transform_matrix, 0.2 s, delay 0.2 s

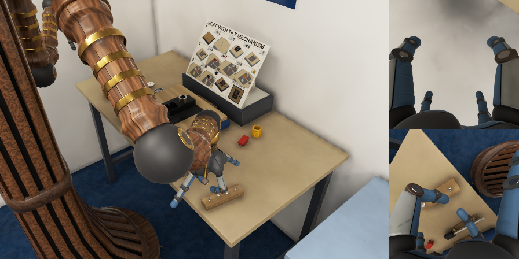R 356 -396 874, 1 1 -100, -3 100 1, 32, tips 0 -29 163, 146 0 157, 0 23 163, -146 0 157. L 362 772 1088, 35 66 -67, -17 -65 -74, 195, tips 0 110 179, 110 0 179, 0 -110 179, -110 0 179. Base. Camera -158 -1012 1772, 47 62 -62, 79 -61 -2
right matrix: -0.999 -0.032 0.007 0.356 -0.032 0.999 0.010 -0.396 -0.007 0.010 -1.000 0.874; gripper: 0.032; thumb: 0.000 -0.029 0.163; index: 0.146 0.000 0.157; middle: 0.000 0.023 0.163; ring: -0.146 0.000 0.157
left matrix: 0.920 -0.172 0.351 0.362 -0.373 -0.654 0.658 0.772 0.117 -0.737 -0.666 1.088; gripper: 0.195; thumb: 0.000 0.110 0.179; index: 0.110 0.000 0.179; middle: 0.000 -0.110 0.179; ring: -0.110 0.000 0.179
base: 0.000 0.000 0.000

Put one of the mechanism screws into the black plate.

right matrix: -1.000 0.019 0.002 0.347 0.019 1.000 0.005 -0.419 -0.002 0.005 -1.000 0.854; gripper: 0.023; thumb: 0.000 -0.021 0.163; middle: 0.000 0.021 0.163
left matrix: 0.920 -0.172 0.351 0.362 -0.373 -0.653 0.659 0.772 0.116 -0.738 -0.665 1.089
